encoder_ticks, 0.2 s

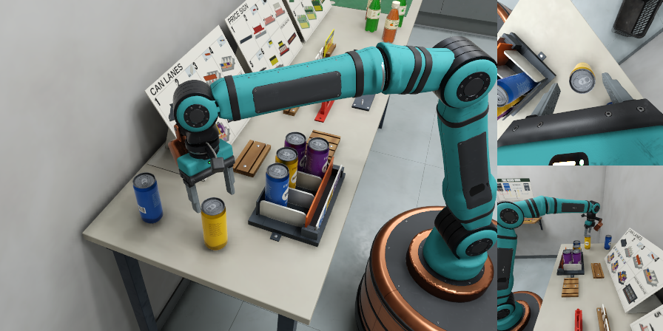R joints -12 17 79 10 89 62, 787 187 162, -11 15 -98, 78 63 0, 80. Camera 695 858 861, 2 -74 -67, -100 -2 -1
1916,2236,2951,2157,3057,2756,80

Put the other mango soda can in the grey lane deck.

1891,2222,2965,2079,3021,2693,80
